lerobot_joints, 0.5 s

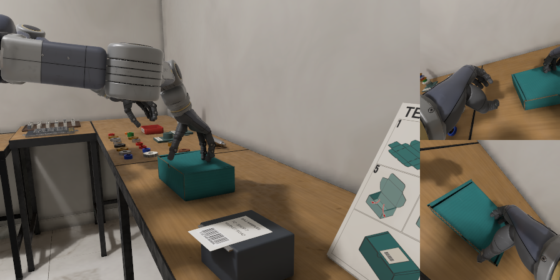R joints 17 82 -91 80 63 -68 51, 541 7 856, -19 -2 -98, 94 29 -18, 96, tips 12 -13 122, 21 102 124, 3 104 123, -13 94 122, -28 95 107. L joints 78 103 -111 129 22 -39 113, 465 236 937, 34 -28 -90, -93 -26 -27, 45, tips 15 -17 125, 21 -77 125, 4 -77 126, -13 -77 122, -28 -79 110. Torso joints 514. Base. Camera 271 -930 1095, 33 92 -20, 94 -34 -3
{"right_j1.pos": 16.8, "right_j2.pos": 81.8, "right_j3.pos": -91.3, "right_j4.pos": 79.7, "right_j5.pos": 63.5, "right_j6.pos": -67.8, "right_j7.pos": 50.9, "right_grip.pos": 100, "right_thumb_x.pos": 11.8, "right_thumb_y.pos": -13.3, "right_thumb_z.pos": 122.3, "right_index_x.pos": 20.5, "right_index_y.pos": 102.3, "right_index_z.pos": 124.2, "right_middle_x.pos": 3.1, "right_middle_y.pos": 103.5, "right_middle_z.pos": 123.0, "right_ring_x.pos": -12.7, "right_ring_y.pos": 94.5, "right_ring_z.pos": 121.8, "right_little_x.pos": -28.1, "right_little_y.pos": 94.9, "right_little_z.pos": 107.1, "left_j1.pos": 78.0, "left_j2.pos": 103.5, "left_j3.pos": -110.7, "left_j4.pos": 129.1, "left_j5.pos": 21.8, "left_j6.pos": -39.5, "left_j7.pos": 113.4, "left_grip.pos": 47, "left_thumb_x.pos": 15.0, "left_thumb_y.pos": -17.1, "left_thumb_z.pos": 124.6, "left_index_x.pos": 21.3, "left_index_y.pos": -76.8, "left_index_z.pos": 125.4, "left_middle_x.pos": 3.8, "left_middle_y.pos": -76.8, "left_middle_z.pos": 125.5, "left_ring_x.pos": -12.7, "left_ring_y.pos": -77.4, "left_ring_z.pos": 121.6, "left_little_x.pos": -27.5, "left_little_y.pos": -78.6, "left_little_z.pos": 109.6, "t1.pos": 514.2, "forward.pos": 0.0, "left.pos": 0.0, "turn_left.pos": 0.0}

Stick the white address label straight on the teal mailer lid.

{"right_j1.pos": 32.9, "right_j2.pos": 88.9, "right_j3.pos": -87.4, "right_j4.pos": 103.6, "right_j5.pos": 62.5, "right_j6.pos": -71.4, "right_j7.pos": 55.1, "right_grip.pos": 100, "right_thumb_x.pos": 10.8, "right_thumb_y.pos": -16.7, "right_thumb_z.pos": 121.2, "right_index_x.pos": 20.6, "right_index_y.pos": 101.3, "right_index_z.pos": 124.4, "right_middle_x.pos": 3.2, "right_middle_y.pos": 101.8, "right_middle_z.pos": 123.9, "right_ring_x.pos": -12.7, "right_ring_y.pos": 94.7, "right_ring_z.pos": 121.7, "right_little_x.pos": -28.1, "right_little_y.pos": 95.5, "right_little_z.pos": 107.0, "left_j1.pos": 78.2, "left_j2.pos": 103.8, "left_j3.pos": -110.4, "left_j4.pos": 129.2, "left_j5.pos": 22.1, "left_j6.pos": -39.4, "left_j7.pos": 113.4, "left_grip.pos": 47, "left_thumb_x.pos": 15.1, "left_thumb_y.pos": -16.8, "left_thumb_z.pos": 124.7, "left_index_x.pos": 21.2, "left_index_y.pos": -77.0, "left_index_z.pos": 126.0, "left_middle_x.pos": 3.9, "left_middle_y.pos": -76.8, "left_middle_z.pos": 125.5, "left_ring_x.pos": -12.7, "left_ring_y.pos": -77.4, "left_ring_z.pos": 121.6, "left_little_x.pos": -27.5, "left_little_y.pos": -78.8, "left_little_z.pos": 109.6, "t1.pos": 513.3, "forward.pos": 0.0, "left.pos": 0.1, "turn_left.pos": 0.0}
